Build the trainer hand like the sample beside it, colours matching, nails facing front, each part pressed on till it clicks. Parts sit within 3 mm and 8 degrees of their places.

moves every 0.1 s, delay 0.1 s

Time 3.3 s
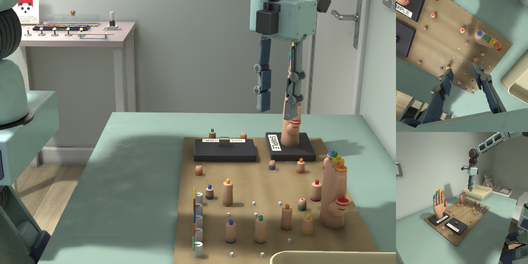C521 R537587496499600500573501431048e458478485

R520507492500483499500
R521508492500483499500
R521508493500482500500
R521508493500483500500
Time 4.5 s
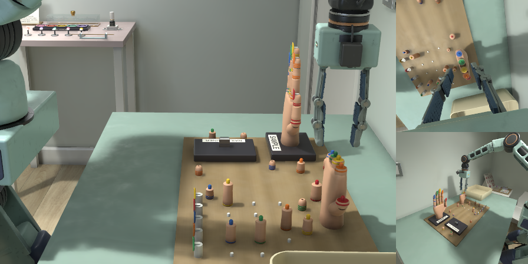C521 R561597487499600500600501496048e480497476

R501501500
hold
hold
R499510501499499500500
R498520502499498500500
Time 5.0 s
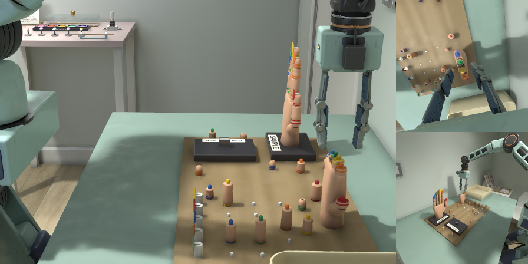C521 R562597487499600500600501497048e480498476

R499525501
R500523500
R500520500
R500517500
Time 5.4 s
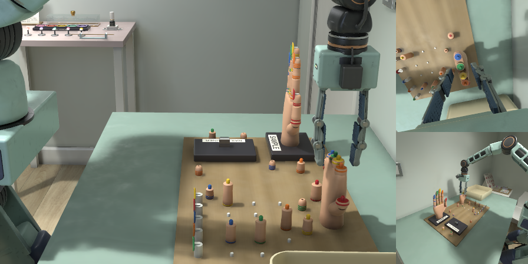C521 R562607487499600499600501499048e483501476

R500512500
R500508500500500500460
R500505500500500500460
R500503500500500500460
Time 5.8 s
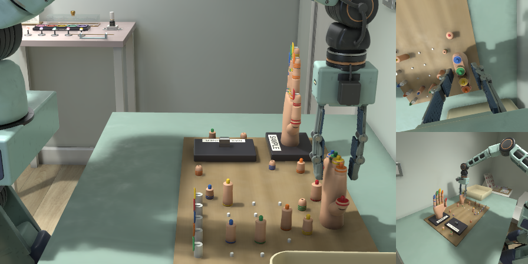C521 R561613487499600499600501499047e484503476

R500501500500500500460
hold
hold
hold
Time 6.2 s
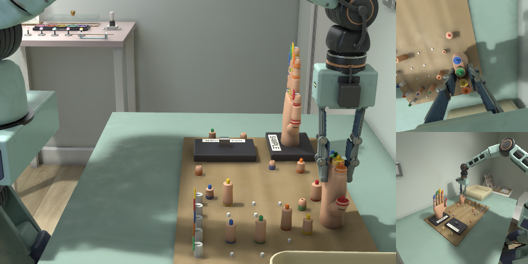C521 R561613487499600499600501499029e485503476

hold
R500492500
R500483501
R499477503500501500500
